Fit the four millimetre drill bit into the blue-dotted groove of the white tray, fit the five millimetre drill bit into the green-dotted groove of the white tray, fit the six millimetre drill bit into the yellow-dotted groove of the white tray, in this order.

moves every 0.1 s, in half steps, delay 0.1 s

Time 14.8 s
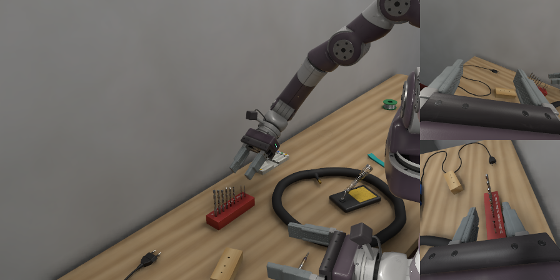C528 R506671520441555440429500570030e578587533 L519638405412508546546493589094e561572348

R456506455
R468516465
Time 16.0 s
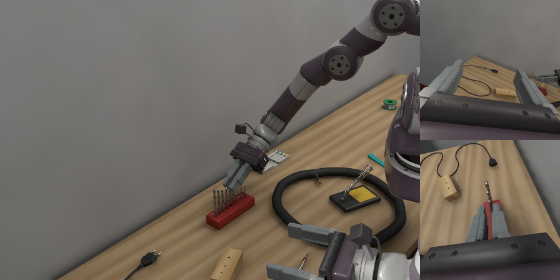C528 R498677512440554441429499571004e574594528 L519638405412508546546493589094e561572348

hold
hold
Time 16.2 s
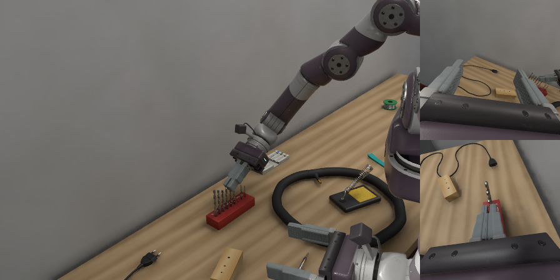C528 R498677513441554441429499571003e574594528 L519638405412508546546493589094e561572348

R503490501
R503476501
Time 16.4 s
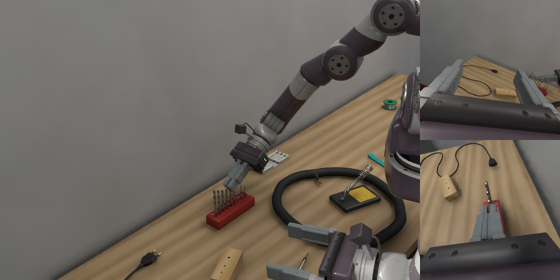C528 R498677513441554441429499571003e574594528 L519638405412508546546493589094e561572348

R503456501
R503448501
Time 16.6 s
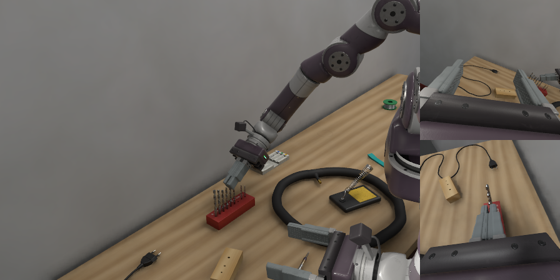C528 R498674513440554441429499571003e574592528 L518638405412508546546493589094e561572348

R503462501
hold
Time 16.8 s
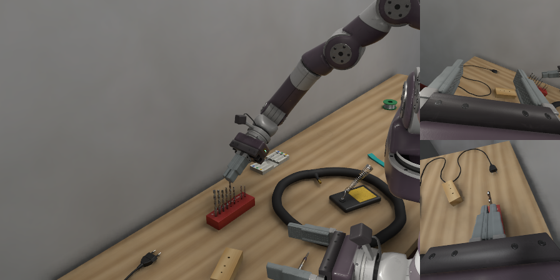C528 R498669513440554441429499571003e574587527 L519638405412507546546493589094e561572348

hold
hold
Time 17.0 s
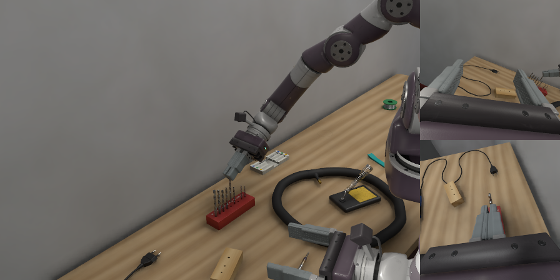C528 R498668512441554441429499571003e574585527 L519638405412507546546493589094e561572348

hold
R496484513
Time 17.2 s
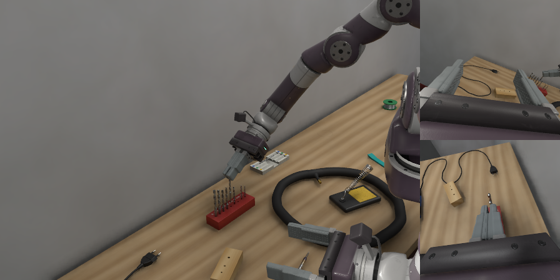C528 R498668513441554441429499571003e574585527 L519638405412508546546493589094e561572348

R488470529502500499500
R492460554508502494500
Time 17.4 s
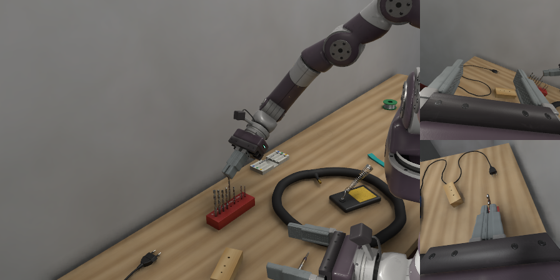C528 R497666514440554441429499571003e574585528 L519638405412508546546493589094e561572348

R505458574515502490500
R524460589520504487500
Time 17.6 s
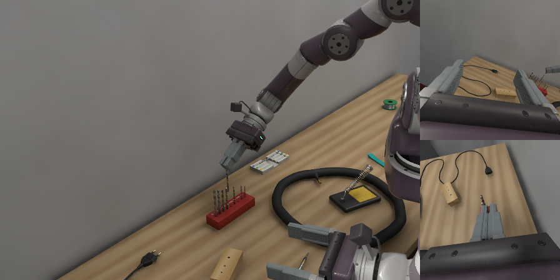C528 R496662520441558443430499571003e574582530 L519638405412508546546493589094e561572348

R542470598524504485500
R556480599524504485500
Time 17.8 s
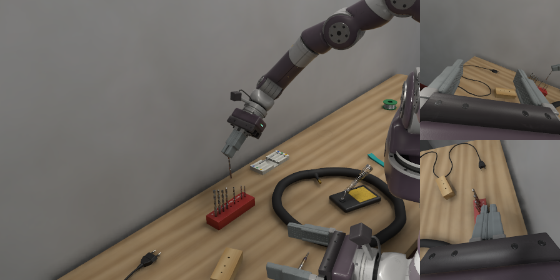C528 R499658530443565449431496572003e575576533 L519638405412508546546493589094e561572348

R562488598524504485500e532464526
R568496598526504484500
